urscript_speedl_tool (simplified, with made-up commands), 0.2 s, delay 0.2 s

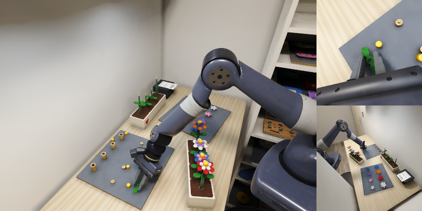R -85 708 464, -41 83 -38, -68 0 73, 22. Base. Camera 733, 0 57 82, 100 1 0

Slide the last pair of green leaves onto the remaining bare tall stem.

speedl(in_tool([-0.001, 0.002, 0.000, -0.01, 0.00, -0.01]), a=5)
rq_move(216)
set_base([0.000, 0.000, 0.00])
